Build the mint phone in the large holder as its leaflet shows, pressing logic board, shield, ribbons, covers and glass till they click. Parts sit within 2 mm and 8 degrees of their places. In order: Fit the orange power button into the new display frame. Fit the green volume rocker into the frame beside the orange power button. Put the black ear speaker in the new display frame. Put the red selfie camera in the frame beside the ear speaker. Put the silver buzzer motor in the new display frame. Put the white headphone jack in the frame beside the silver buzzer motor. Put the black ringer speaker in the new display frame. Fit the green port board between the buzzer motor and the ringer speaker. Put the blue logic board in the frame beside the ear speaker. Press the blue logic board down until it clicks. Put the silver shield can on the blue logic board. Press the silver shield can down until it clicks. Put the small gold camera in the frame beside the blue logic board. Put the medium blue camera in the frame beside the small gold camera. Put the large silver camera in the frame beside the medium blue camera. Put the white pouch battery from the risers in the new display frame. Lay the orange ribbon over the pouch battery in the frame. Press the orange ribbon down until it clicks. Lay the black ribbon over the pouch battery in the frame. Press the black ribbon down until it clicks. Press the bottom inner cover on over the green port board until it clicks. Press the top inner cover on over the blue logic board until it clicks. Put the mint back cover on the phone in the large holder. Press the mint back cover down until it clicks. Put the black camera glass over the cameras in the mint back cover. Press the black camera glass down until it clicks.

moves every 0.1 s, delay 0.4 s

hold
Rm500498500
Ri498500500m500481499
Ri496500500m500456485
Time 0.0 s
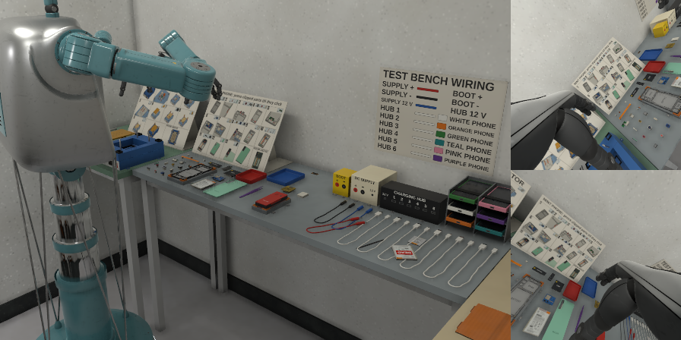C520 R451597691500600500582500557096t515488623i521606624m504606625e457565610 L381602750500600500418500443096t515512623i521394624m504394625e311605742

Ri495500500m501444462
Rm502458456
Ri498500500m502481468
hold
Rm501498493
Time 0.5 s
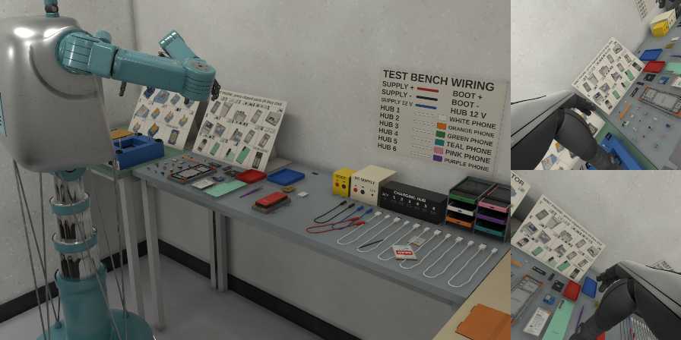C520 R451597691500600500582500557086t515488623i518605624m504574618e457565610 L381602750500600500418500443096t515512623i521394624m504394625e311605742

Ri499499500m500500495
R502500497500501500500t500506501i499494501 L496503506e487496504
R505500493500503500500t500511501i500489501 L489509516e468488509
R507500489500505500500t500512501i500486498 L480516526e450482508
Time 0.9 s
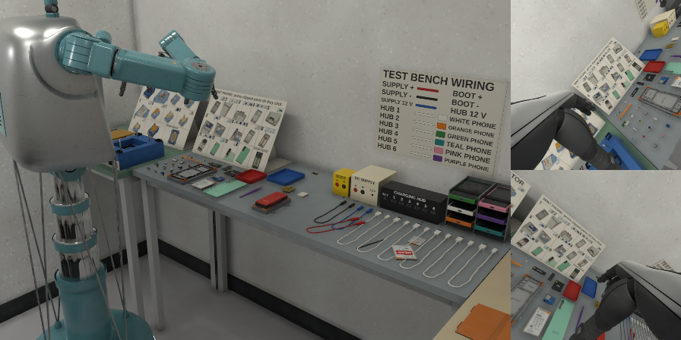C520 R451597691500600500582500557071t515488623i516605624m506544579e457565610 L381602750500600500418500443096t515512623i521394624m504394625e311605742

R509500486500507500500t500511499i500487493 L473521531e445485497
R511500482500508500500t500511494i500487486 L464526532e445492480
R513501480500509500500t500513486i501488485 L456532530e447497466
R515501477500510500500t500511484i501489490 L447536520e448499453
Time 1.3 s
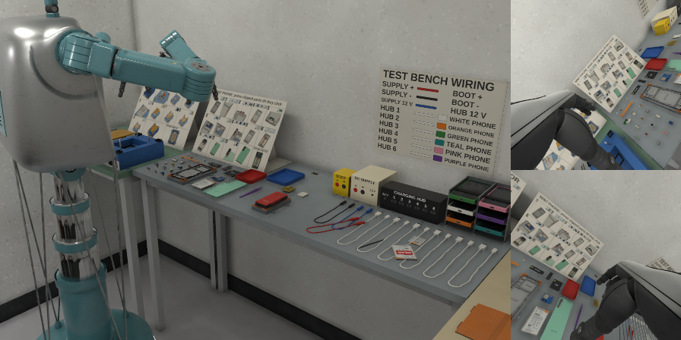C520 R452597689500600500584500555059t515496624i515596625m506544574e457565609 L378605755500600500418500443096t515512623i521394624m504394625e305603744

R515501476500510500500t500509488i501490496 L440538507e450498441
R516500475500511500500t501510494i501491499 L439539493e455495432
R517500474499512500500t501510498i501488500 L441540482e465494426
R517501474499512500500t501511499i501489500 L446541472e475491423
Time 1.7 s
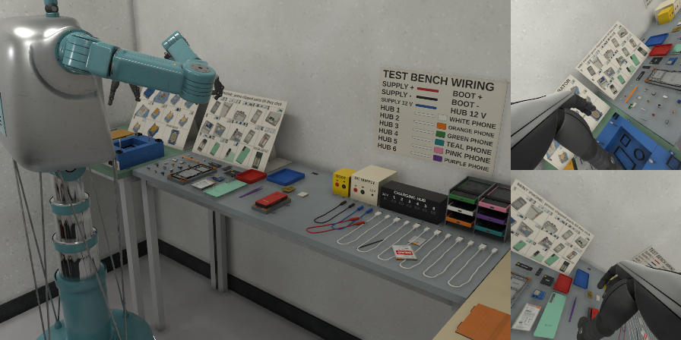C520 R457597681500600500590500544034t516512616i516578610m506544574e457565603 L362617768500600499418500443096t515512623i521394624m504394625e281599737

R517501474500511500500i501495500 L453541464
R517500474500511500500t501506499i501496499 L461541458
R517500475500511500500t501506500 L468540454e489474443
R516501477500511500500t500500499i500496499 L475536451e494473450
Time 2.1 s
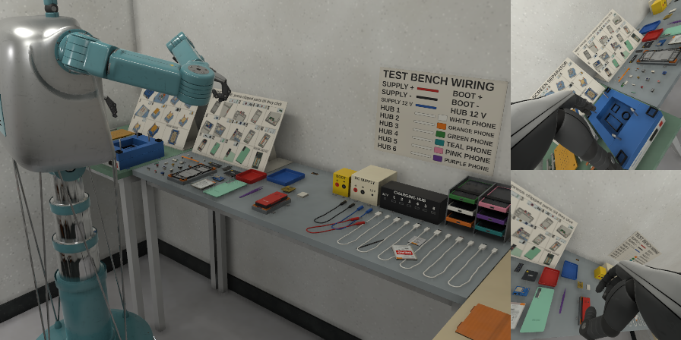C520 R464597671500600500596500529016t516523607i517565608m506544574e457565595 L336633763501600500418500443096t515512623i521394624m504394625e263597710

R515501478499510500500t500504497i501490495m500500498 L482532449e499475455
R513500479499509499500t500501500i499500500m500500501 L488526450
R512500482500508499500t500503501i499503501m500500501 L493521453
R510500485500507500500t501504499i500499500m500500499 L497516460e515490464
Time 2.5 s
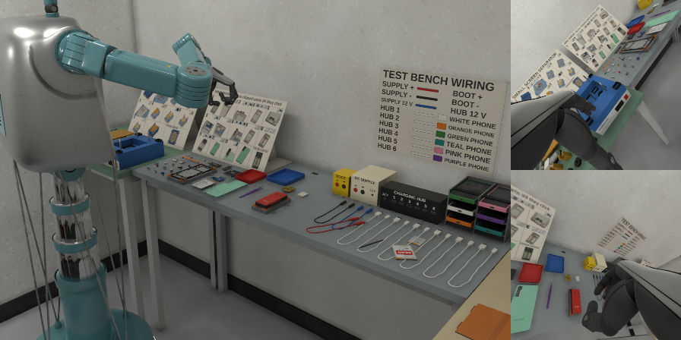C520 R471597660500600501599500513005t517532606i518560608m506544574e457564586 L320651745500600500418500443096t515512623i521394624m504394625e256589681

R509501488500506500500t500501501i499502501m500500499 L500512467e524497461
R506501492500504500500i500501501m499500500 L501507478e522500471
Rm500500501 L501503490
R500500500t500499500
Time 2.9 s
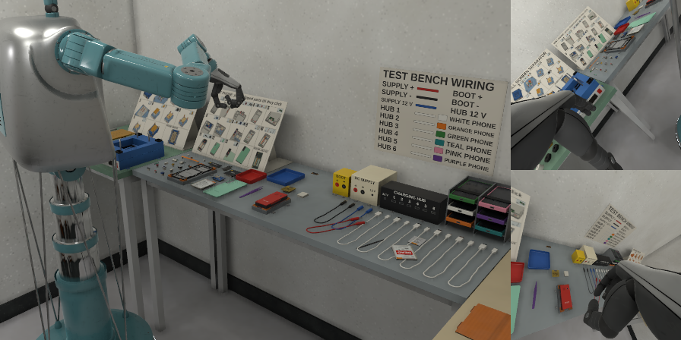C520 R477597651500600500600500500002t517534606i518559607m506544575e456563580 L316661725500600500418500443096t515512623i521394624m504394625e257579664

hold
L500499501500499500500
L500499500
hold
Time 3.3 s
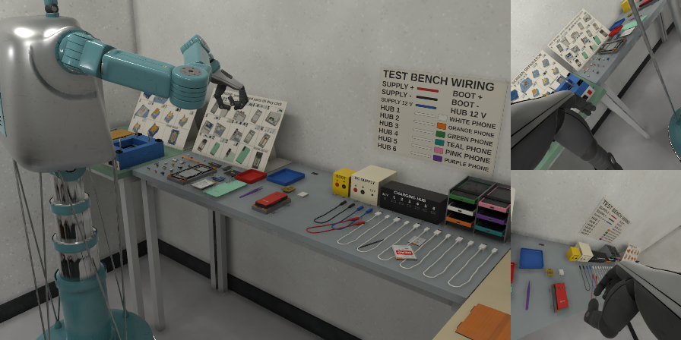C520 R479597649500600500600500495001t517535607i518559608m506544574e455563577 L316664717500600500418500443096t515512623i521394624m504394625e265578652

hold
hold
B500504502
B500514508
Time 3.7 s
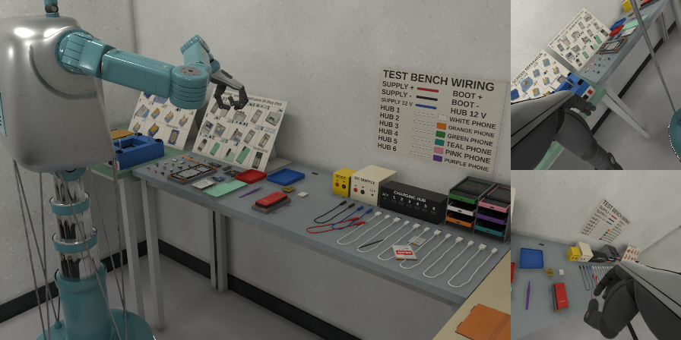C520 R479598648500600500600500495002t517534606i518559608m506544574e455563577 L316663717500600500418500442096t515512623i521394624m504394625e265578652

R499499501 B501527515
B501540522
B501551528
B500557532
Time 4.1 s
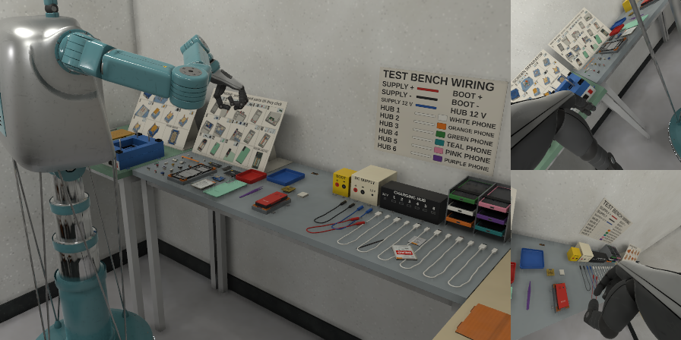C520 R478598650500600501600500496002t517534606i518559608m506544574e455563578 L315663718500600500419500442096t515512623i521394624m504394625e265578652

B500560534
B500561534
B501558532
B501551529
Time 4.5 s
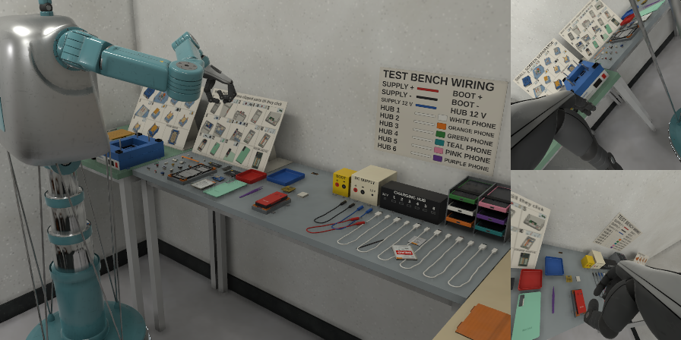C520 R467597675500600500600500503002t517534606i518559608m506544574e450563599 L299663731500600500423500436096t515512623i521394624m504394625e255578661

B500542524
B500531517
B500518510
hold
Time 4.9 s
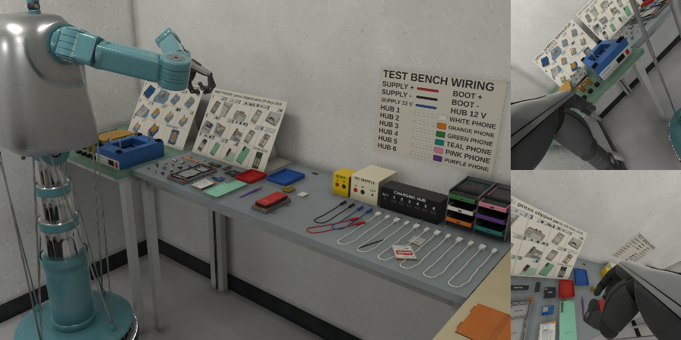C520 R447597710500600500599500513002t517534606i518559608m506544574e438563631 L274664748500600500430500428096t515512623i521394624m504394625e238578673

hold
hold
hold
hold
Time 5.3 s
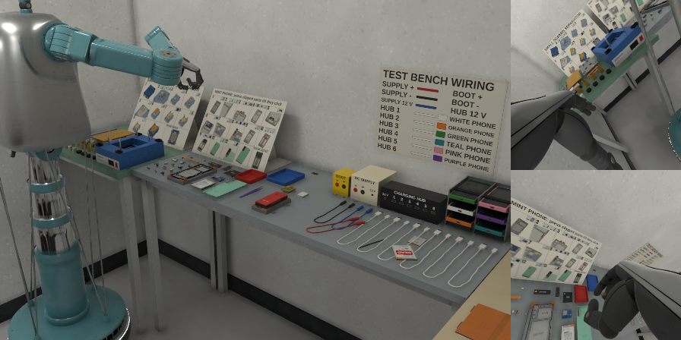C520 R437597724500600500598500518002t517534606i518559608m506544574e430563649 L263664754500600500433500425096t515512623i521394624m504394625e228578679

hold
hold
hold
R500503500e499507501 L500503500
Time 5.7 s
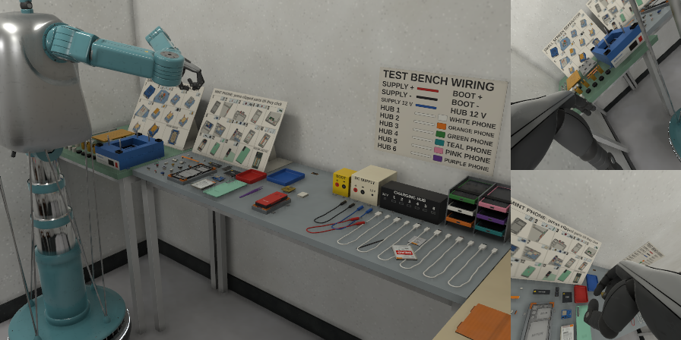C520 R438597723500600500598500518002t517534606i518559608m506544574e430563648 L264663754500600500433500425096t515512623i521394624m504394625e229578679

R500508501e498518502 L500508500e500507501
R500515500e498528503 L500514500e500513501
R500521500e498534504 L500520500e501518501
R500527500e498537503 L500525500e502521502
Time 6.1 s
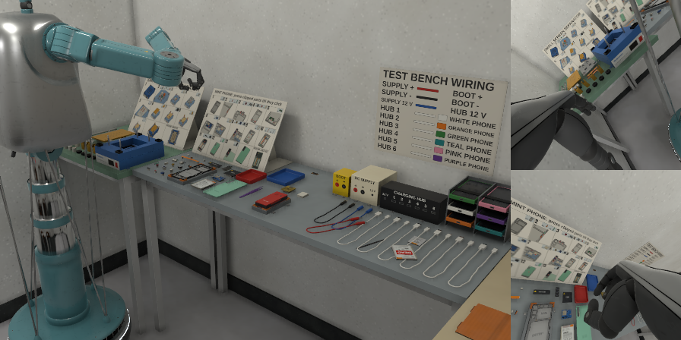C520 R438597723500600500598500518002t517534606i518559608m506544574e430563648 L264663754500600500433500425096t515512623i521394624m504394625e229578679

R500529500e498537503 L500528500e503523503
R500527500e498535503 L500527500e503522503
R500523500e499531504 L500523500e503520502
R500521500e500529504 L500521500e503518501
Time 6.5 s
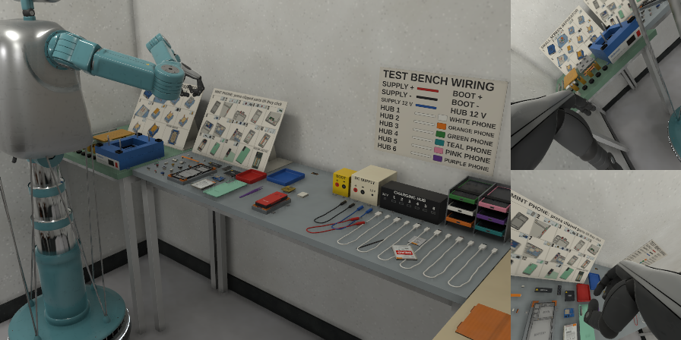C520 R438605723500600500598500518002t517534606i518559608m506544574e430574649 L263671754500600500433500425096t515512623i521394624m504394625e229583679

R500521500e500529504 L500521500e503518501
R500522500e501528503 L500522500e503519502
R500523500e502525503 L500523500e503519502
R500523500e504522502 L500522500e503519502
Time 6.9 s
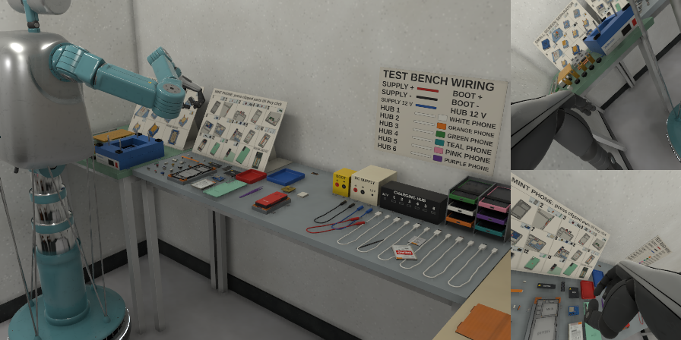C520 R438616723500600500598500518002t517534606i518559608m506544574e429588650 L263682754500600500433500425096t515512623i521394624m504394625e230592680

R500521500e505519501 L500521500e504518502
R500521500e505518501 L500522500e504518502
R500519500e506517501 L500520500e503516502
R500515500e506516503 L500515500e503513501
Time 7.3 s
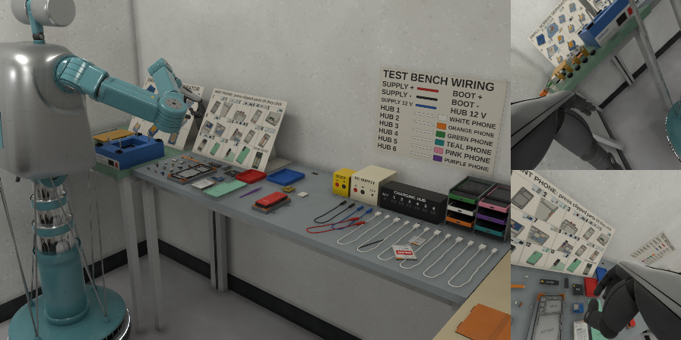C520 R438626723500600500598500518002t517534606i518559608m506544574e429600651 L263691754500600500433500425096t515512623i521394624m504394625e231600681

R500507500e504509502 L500508500
hold
hold
hold
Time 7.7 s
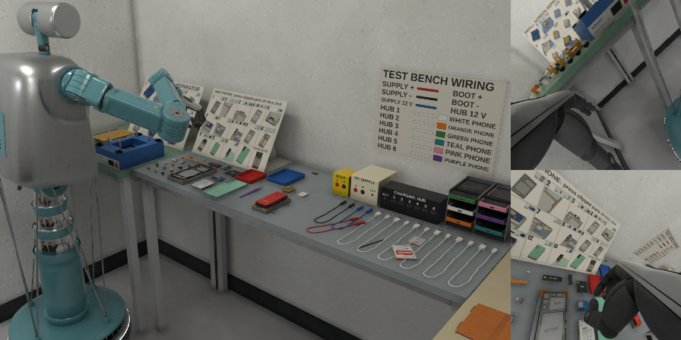C520 R437634723500600500598500518002t517534606i518559608m506544574e432608652 L263700754500600500433500425096t515512623i521394624m504394625e233608682

hold
R500501500
R499500499500497500500t500501499i500499499
R498500499500492500500t500504498i500497498m500500499e503490490
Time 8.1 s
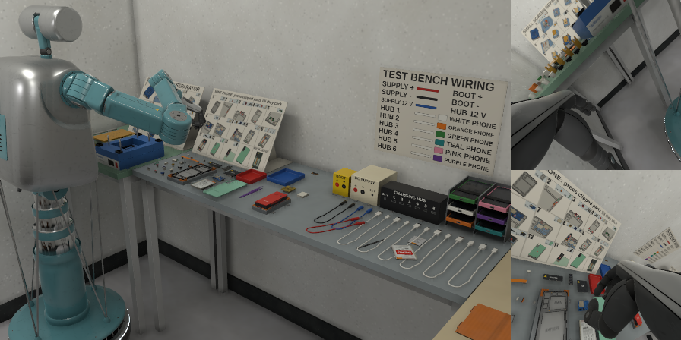C520 R437635723500600500598500518002t517534606i518559608m506544574e433610652 L263701754500600500433500425096t515512623i521394624m504394625e233609682

R496501498500485500500t500501500i500499500m500500501
R494500498500478500500t500503499i500497499m500500499e501484474
R492500497500472500500t501505498i501495498m500500497e498484468
R491501496500468501500e494487465
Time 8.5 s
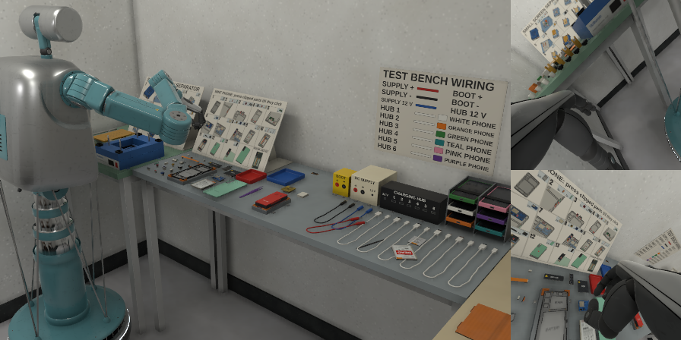C520 R437635723500600500598500521002t518534606i518559607m506544574e433610652 L263701754500600500433500425096t515512623i521394624m504394625e233610682

R491509497500469501500t500498502i500503502m500500502
R493521497500472500500m500500502
R495534498500479500500i499504502m500500502
R497544499501489500500m500500501
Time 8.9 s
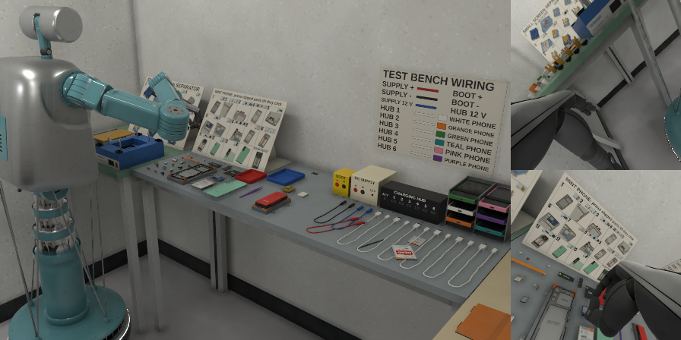C520 R435635722500600500588500547000t518538605i519556606m506543573e433604642 L263701754500600500433500425096t515512623i521394624m504394625e233610682

R499550500
R500552500
R500549499500500500500
R499545499
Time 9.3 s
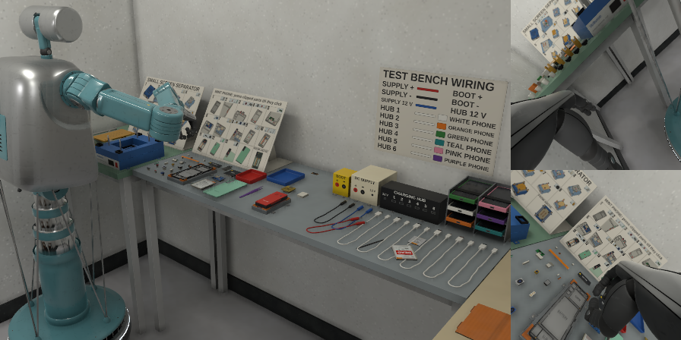C520 R432646721500600499561500579000t518536606i519558608m506543573e430601630 L263701754500600500433500425096t515512623i521394624m504394625e233610682

R500535500
R500523500
R500512500
R499505500
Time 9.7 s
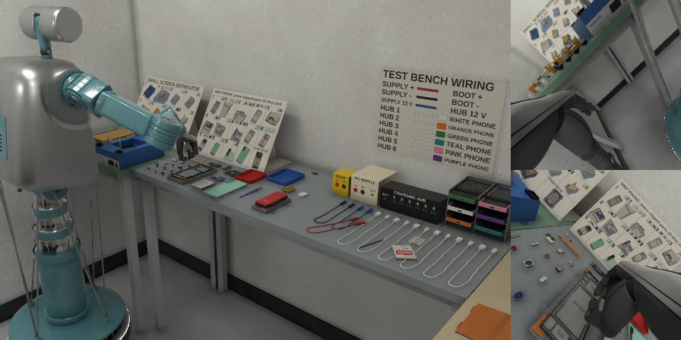C520 R432667721500600500560500580000t518536607i518558608m506543574e427608629 L263701754500600500433500425096t515512623i521394624m504394625e233610682

hold
hold
hold
hold
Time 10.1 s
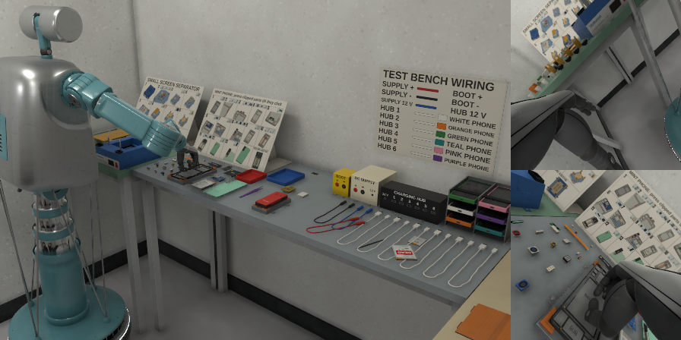C520 R431676721500600500560500580000t518536607i518558608m506543574e425613629 L263701754500600500433500425096t515512623i521394624m504394625e233610682

hold
R501500500
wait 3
R500501500
R500503500
R500505500
R500504500
R500502500
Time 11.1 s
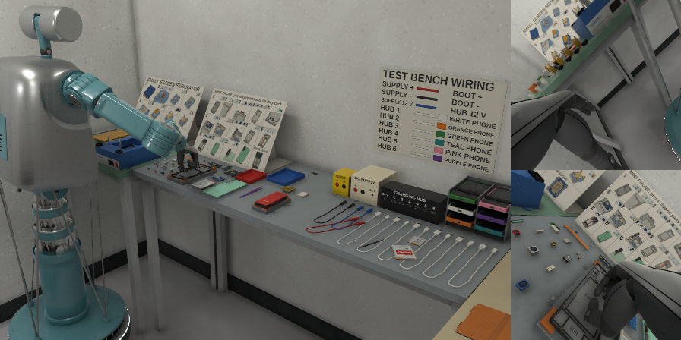C520 R432676721500600500560500580000t518536607i518558608m506543574e425613629 L263701754500600500433500425096t515512623i521394624m504394625e233610682

hold
hold
hold
R500501501
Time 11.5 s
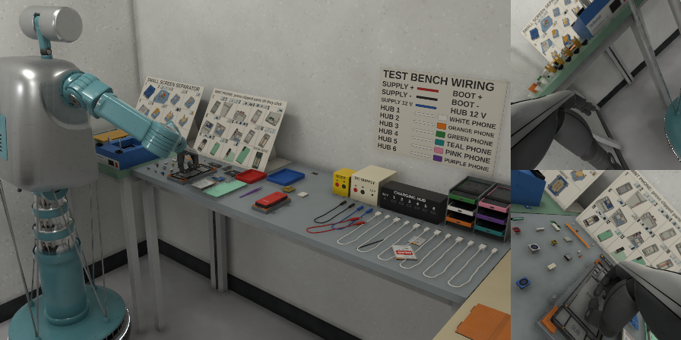C520 R432677721500600500560500580000t518536607i518558608m506543574e425614630 L263701754500600500433500425096t515512623i521394624m504394625e233610682

hold
R500502500
R500502500
R500502500
R500502500
hold
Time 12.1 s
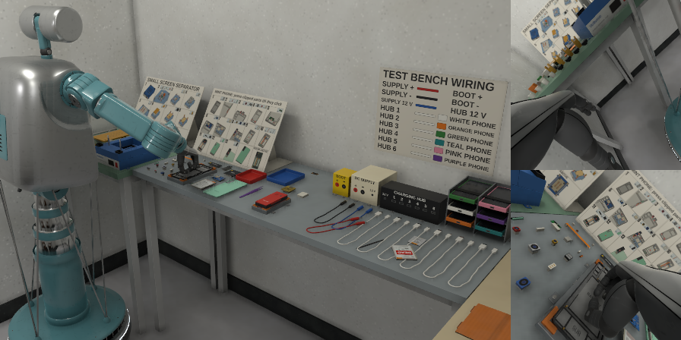C520 R432678721500600500560500580000t518536607i518558608m506543574e425614630 L263701754500600500433500425096t515512623i521394624m504394625e233610682

R500502500
R500503500
R500500500
hold
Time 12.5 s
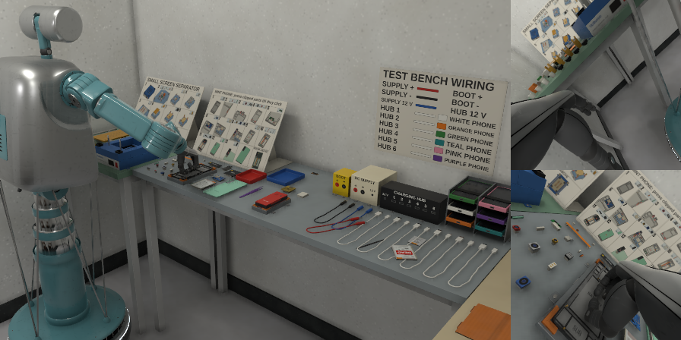C520 R432678721500600500560500580000t518536607i518558608m506543574e425615630 L263701754500600500433500425096t515512623i521394624m504394625e233610682

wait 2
Ri500501501
hold
R500499500t500497500i499504501
R500493500t500494501i499507501
R500486503501500501500t500495500i499507500
R500482516503500504500i500503500
R500484530504500507500i500500499
R501491539506500508500
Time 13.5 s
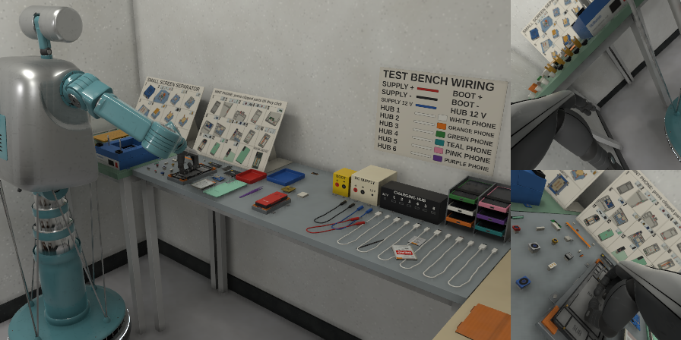C520 R432678721500600500560500580001t518535607i518559608m506543574e425615630 L263701754500600500433500425096t515512623i521394624m504394625e233610682

R501497541507500508500
R500503539507501508500
R499508535506501508500
R499510524504500505500
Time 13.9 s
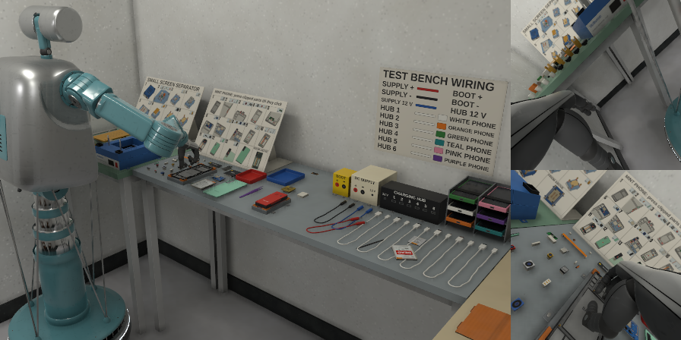C520 R431672728495600504560500580008t518531607i518565608m506543574e426615634 L263701754500600500433500425096t515512623i521394624m504394625e233610682

R500510512502500502500
R500507504
hold
hold
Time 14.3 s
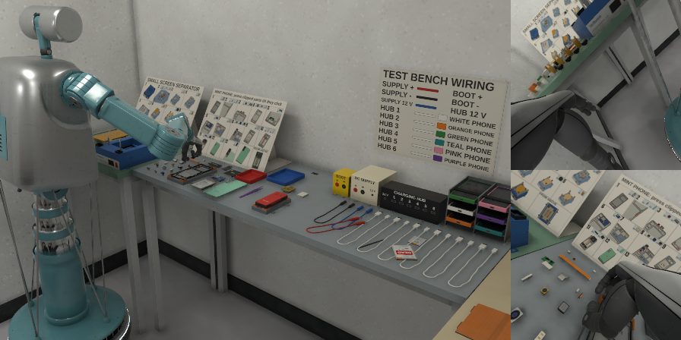C520 R431672745483598513561500579008t518530607i518564608m506543574e426622645 L263701754500600500433500425096t515512623i521394624m504394625e233610682

hold
hold
hold
hold
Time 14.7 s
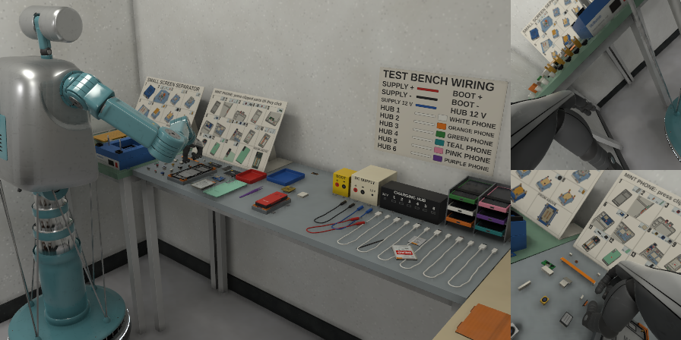C520 R431675748481597514561500579008t518530607i518564608m506543574e425624648 L263701754500600500433500425096t515512623i521394624m504394625e233610682

R498507502
R496513504500499500500
R496514504
R499511501
R500508500
R501506500
